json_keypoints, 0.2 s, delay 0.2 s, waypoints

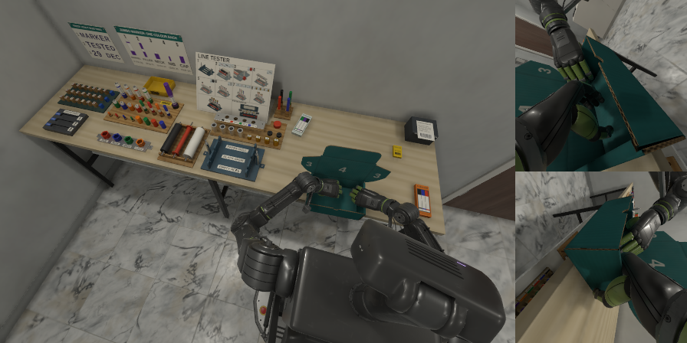R 474 -110 828, 64 3 -77, -4 100 0, 17, tips 14 32 124, 21 61 124, 4 65 124, -12 64 121, -27 65 109. L 458 33 823, 40 -3 -92, -5 100 -6, 51, tips 15 -13 124, 21 -78 125, 4 -78 125, -12 -79 122, -28 -80 109. Base. Camera -34 202 1783, 47 15 -87, 27 -96 -2
{"right": {"points": [396.5, -113.7, 919.6, 474.3, -128.4, 827.7, 472.7, -91.9, 827.7], "thumb": [14.1, 31.6, 123.5], "index": [21.1, 61.3, 123.6], "middle": [4.3, 65.1, 124.0], "ring": [-12.0, 64.1, 120.7], "little": [-27.3, 65.3, 109.3]}, "left": {"points": [410.0, 36.4, 933.1, 456.0, 67.8, 821.1, 459.3, -2.7, 825.0], "thumb": [14.9, -12.6, 124.4], "index": [21.1, -78.3, 125.2], "middle": [4.2, -78.3, 125.2], "ring": [-12.5, -78.9, 121.7], "little": [-27.6, -79.9, 109.2]}, "base": [0.0, 0.0, 0.000]}

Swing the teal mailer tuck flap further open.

{"right": {"points": [387.1, -116.4, 989.8, 465.1, -141.0, 897.6, 462.6, -84.6, 897.7], "thumb": [13.9, 20.5, 124.2], "index": [21.1, 72.7, 125.0], "middle": [4.3, 72.3, 124.7], "ring": [-12.1, 73.5, 121.8], "little": [-27.3, 75.0, 109.3]}, "left": {"points": [446.0, 36.7, 932.9, 492.5, 65.1, 821.0, 495.7, -0.7, 825.1], "thumb": [15.4, -16.5, 124.6], "index": [21.1, -77.4, 125.7], "middle": [4.0, -77.8, 125.7], "ring": [-12.5, -78.4, 121.7], "little": [-27.6, -79.5, 109.2]}, "base": [0.2, -0.2, 0.000]}
